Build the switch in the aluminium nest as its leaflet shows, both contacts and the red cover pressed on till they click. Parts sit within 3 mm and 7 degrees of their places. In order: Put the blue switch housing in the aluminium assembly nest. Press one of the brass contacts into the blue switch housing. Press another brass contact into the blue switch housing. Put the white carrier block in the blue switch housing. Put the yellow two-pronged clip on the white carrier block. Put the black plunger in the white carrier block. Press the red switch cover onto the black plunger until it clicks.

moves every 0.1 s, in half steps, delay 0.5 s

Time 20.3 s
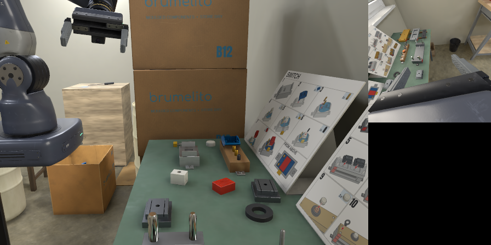C514 R451495401512551415403488479110e372422449

hold
B500496500
B500485500
B499470500
B499457500
B499448500
B499443500
R500500500 B499442501
B500445501
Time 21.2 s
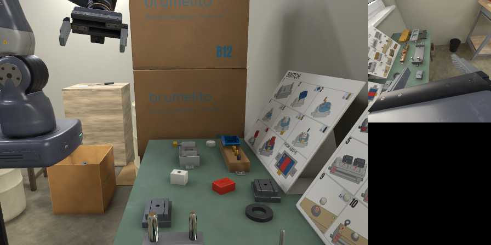C514 R452495398512551415403488479110e372422447

B500452500
B499462500
B499475500
hold
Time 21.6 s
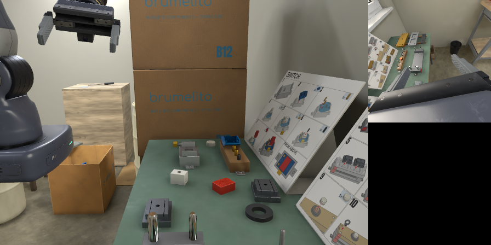C514 R452495377512551415403488479110e372422425

hold
hold
hold
hold
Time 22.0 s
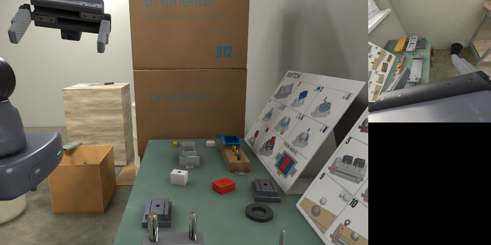C514 R453495354513551415403488479110e373422404

R520502501500492500500
R545502505500482500500
R575504511500470500500
R598506518500460500500
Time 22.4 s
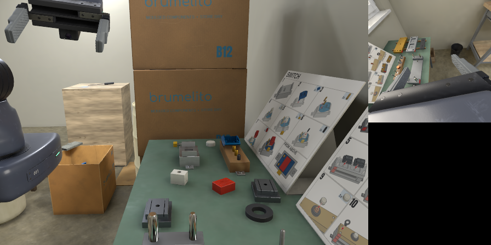C514 R453495354513551415403488479110e373422402

R618508528499452502500
R622512537497446501500
R624514547497442501500
R618516555498442504500
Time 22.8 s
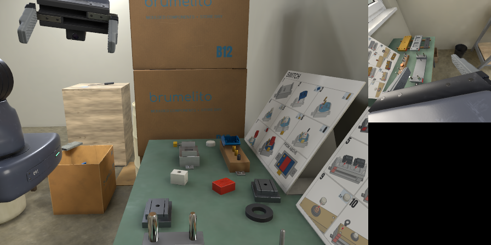C514 R459495355520551416405488470110e375422402

R610518562497442505500
R602522568497442505500
R593526574497442505500
R582528577497442505500
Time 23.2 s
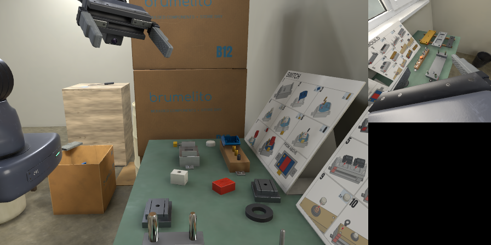C514 R485497362548550428422486439110e385422402

R572530584497442505500
R562534585496444507500
R552538587496444507500
R542542589498442508500
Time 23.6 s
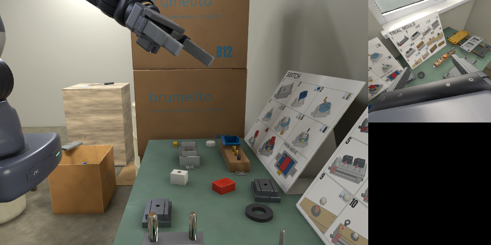C514 R508501376572551452455481413110e396423402

R531544590500442509500
R521544587500442509500
R509548588500442509500
R500550585500442509500
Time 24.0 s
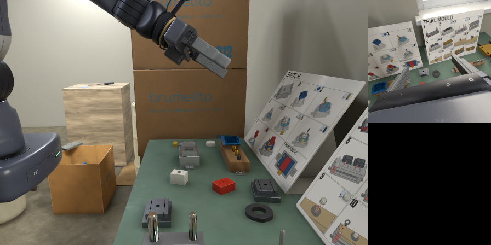C514 R523508394583554483495477403110e407425403

R488550581503442508500
R479552577504444509500
R470554572504444511500
R461554568504444511500
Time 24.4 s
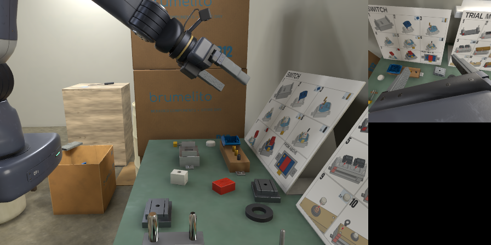C514 R529517410580559512532476408110e418428402

R451554561506444510500
R446554553510444512500
R439554545512446513500
R433554540512448513500
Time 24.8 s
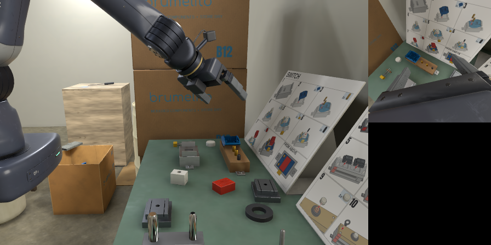C514 R526530430561564547572480433110e429433402

R437552531512454513500
R444550523511462510500
R459542515508474506500
R476532508504486504500
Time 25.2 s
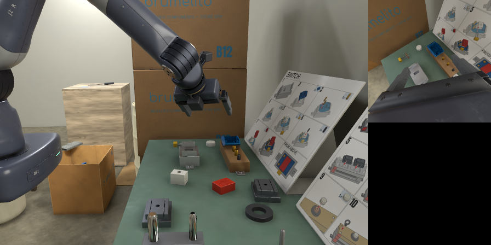C514 R516542443531565569594490468110e440441402

R489520504504494502500
R495510502
hold
hold
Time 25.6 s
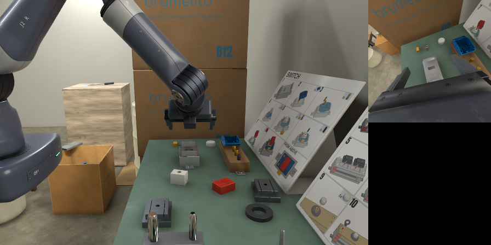C514 R503554449502561579600499499110e450450402

hold
hold
hold
hold
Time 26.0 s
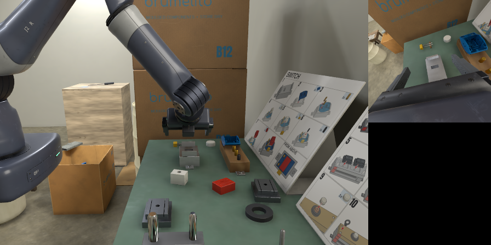C514 R502558450498560580600500503110e454455403

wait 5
R496498498
hold
hold
hold
R515498505500500500460
R536496514
R558498523
R575498529498500499500
R587502535
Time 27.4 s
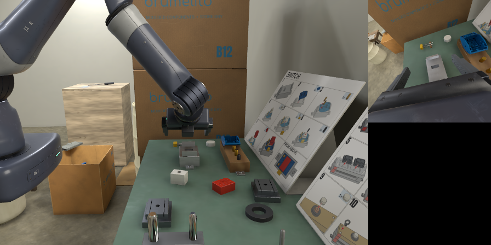C514 R501558450498560580600500503110e454454403

R593502538
R587504535
R577506530
R556506522
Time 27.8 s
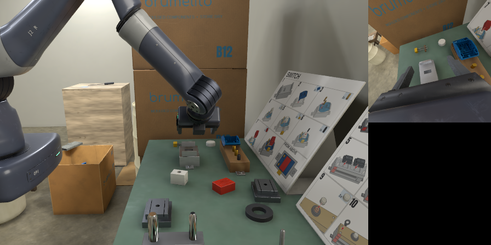C514 R511558454497560580600500503085e457458404

R537502512
R520500505
R507500504
R502498501
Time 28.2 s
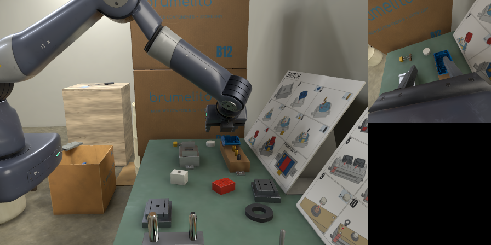C514 R530559462497561579600500503070e464470409

hold
hold
hold
R499508502500500500492
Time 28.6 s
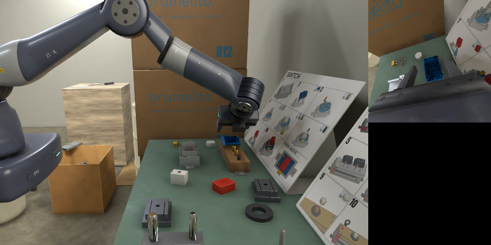C514 R537560465497561580600500503070e468479411

R499520506
R497532510
R499536511
R499534506
R497526501
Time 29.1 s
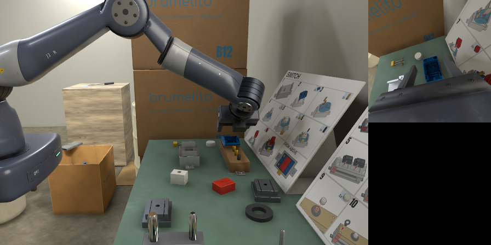C514 R538560465498560580600500503070e468479411

R498512499
R498502499
hold
R498498499501502498460
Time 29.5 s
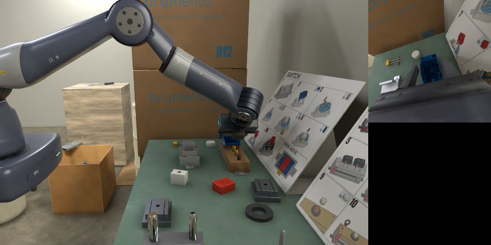C514 R538567467498561580600500503062e470484412

R498498499501502498460
R498498499500500500460
hold
hold
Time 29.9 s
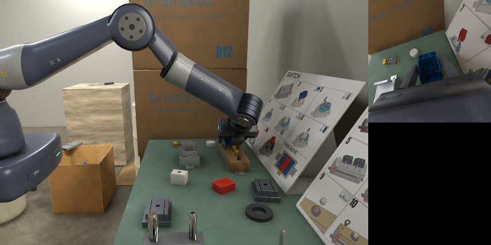C514 R538570467498560580600500503062e471486412

R498498499500500500460
R499498497500500500490
R499498497500500500490
R498498499500500500490
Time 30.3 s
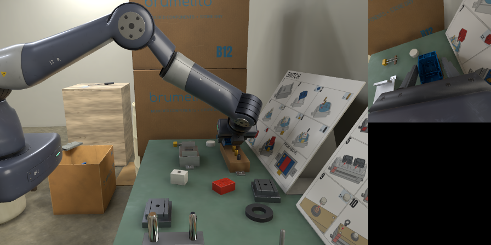C514 R538570467499560580600500502062e471486412

R498498499
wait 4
R498482499
R498464499
R498452499
R498452499
R491454495
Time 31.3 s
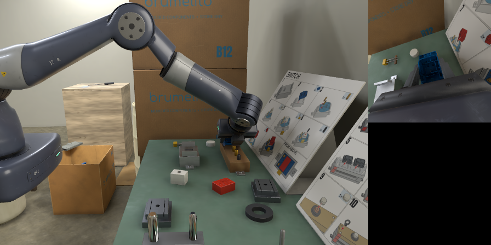C514 R538570467498560580600500502049e471486412

R479462492
R454478481
R428492470
R409498463
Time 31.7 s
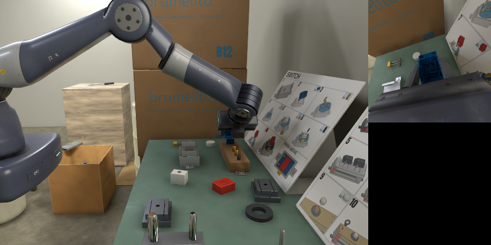C514 R538562467498560580600500502049e469482412

R400502463
R404510463
R416516466
R437518475
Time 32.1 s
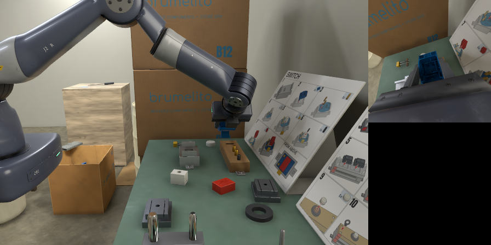C514 R531556464498560580600500502049e465473411

R459514484
R477508493
R488504496
hold
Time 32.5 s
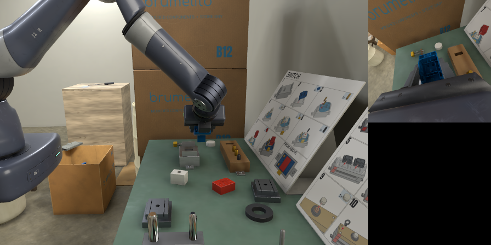C514 R511558456499560580600500502049e458460407

hold
hold
hold
hold
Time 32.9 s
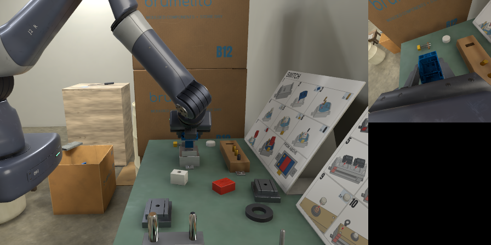C514 R503561453498560580600500502049e456457405

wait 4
R498506499
R497512501
R497514501
R498510499
R498504499
hold
hold
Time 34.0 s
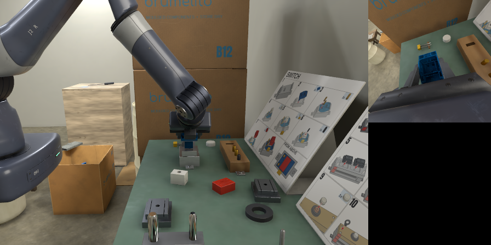C514 R503561453498561580600500502049e456457405

R498512499
R498526499
R498528499
R498520499500500500513
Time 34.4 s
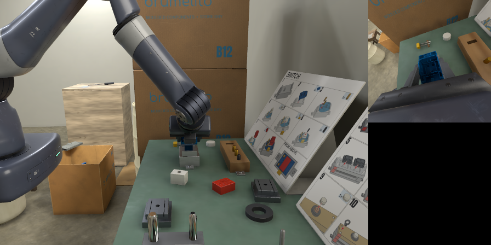C514 R503564454498560580600500502049e458459405

R498510499
R498502499
hold
hold
hold
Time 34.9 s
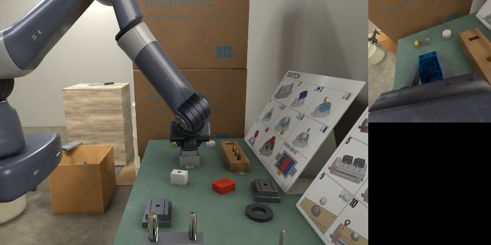C514 R503569454498560580600500503049e460462405

R498480495
R498462490
R498456490
R499462493
R502470496499504502500
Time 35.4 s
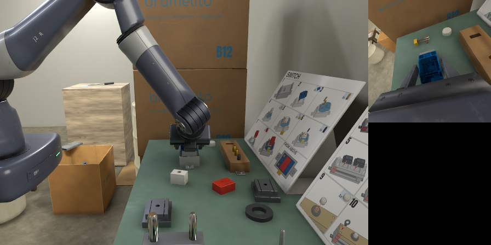C514 R503570454498561580600500503062e461463405

R505478498496508503500
R510486498491516504500
R517490497487524504464
R524492497484532505500
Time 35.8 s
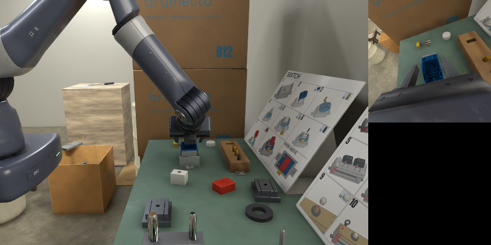C514 R503563452498561580600500502062e458459404

R528496498481536506500
R530498499482540504500
R530498497485542503500
R529496497487542503500
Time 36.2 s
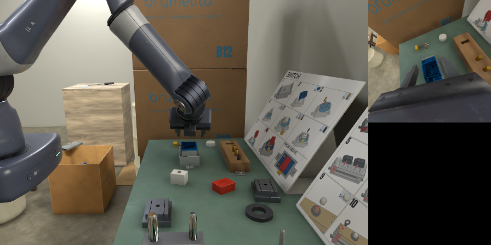C514 R505559452504564577600503493062e454454404

R529496497488542501500
R530496497489544499500
R530496497492544498500
R529498497495544497500
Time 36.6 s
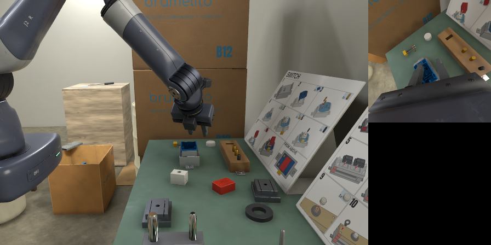C514 R511559452521574564594504465030e449449408

R531496496496544496500
R531494496497542492500
R529494497500540491500
R526496497500538491500
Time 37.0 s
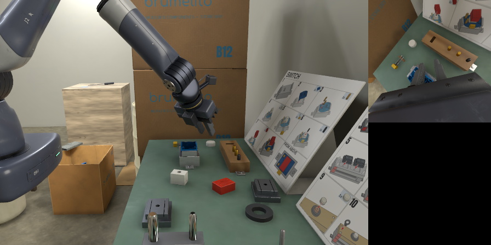C514 R518558451539578549577501437026e445446413

R523494498500532491500
R520496497502530492500
R522494496505536487500
R526494497506538483500
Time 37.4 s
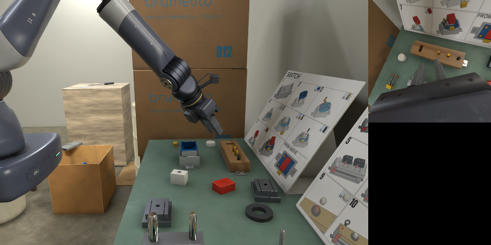C514 R525557451553577534557497418026e444446418

R526496497508534484500
R520502497507528486500
R513510497505520489500
R507518499503510495500
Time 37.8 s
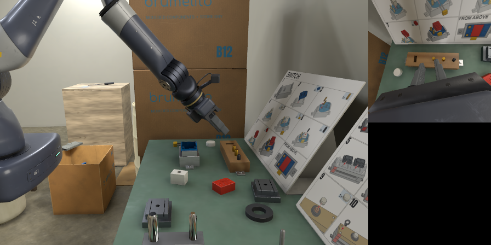C514 R530557450566573518530496405026e444447422

R504512497
R499506497
hold
hold
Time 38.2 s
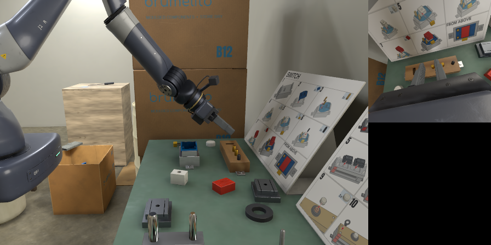C514 R535557450576565505508499400026e445450428

hold
hold
hold
hold
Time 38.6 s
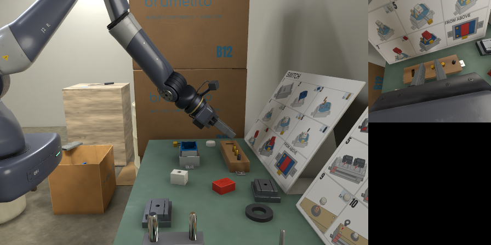C514 R536560450578563503503500400026e447453429

hold
R507514499500502500496
R517532497
R517542497
R511538496
R503522499
R500506500
hold
R499498497500500500478
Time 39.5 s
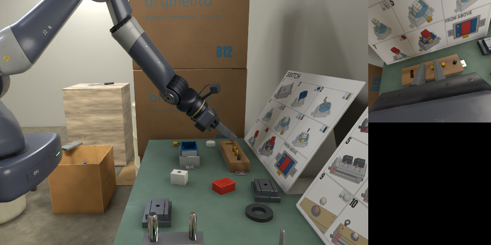C514 R538562450578563502503500400022e450456430

hold
hold
R496498498
hold
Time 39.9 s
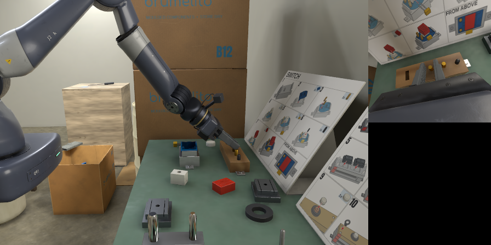C514 R540569450578563502503500400022e453461431

hold
R498488499
R498476499
R496466500
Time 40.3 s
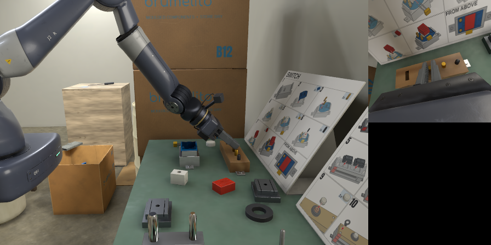C514 R540569450578563502503500400009e453461431

R486462502
R460464509
R430472514
R409480521
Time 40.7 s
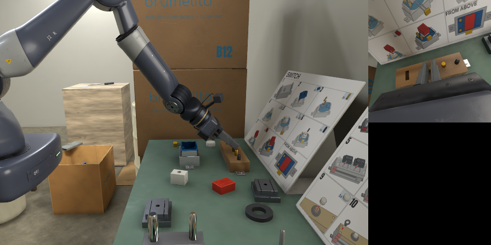C514 R540569450578563502503500400009e453460431

R395488525498502499500
R391492525
R399496523500500500500
R419498517
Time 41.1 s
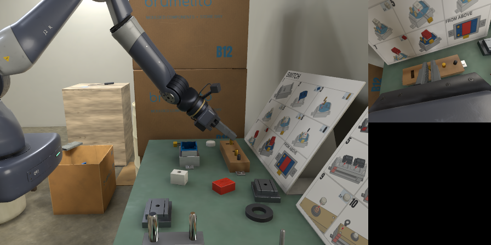C514 R538562450578563502503500400009e448454430

R440498512
R463498506
R478498504
hold
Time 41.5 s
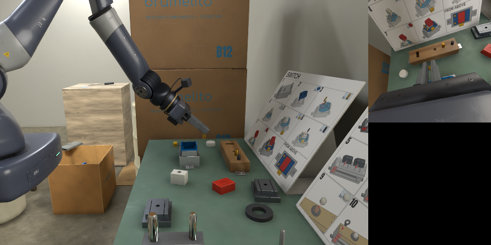C514 R515558456578563501502500400009e437446435

hold
hold
hold
hold
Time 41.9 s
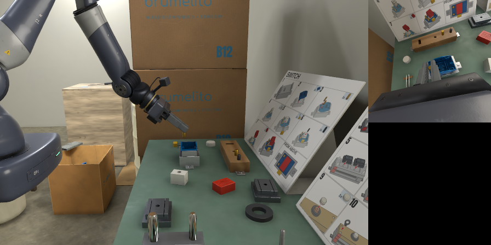C514 R501558459578563502502500400009e430443439

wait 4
R503512499
R504524500
R504524500
R501516498
R498508499
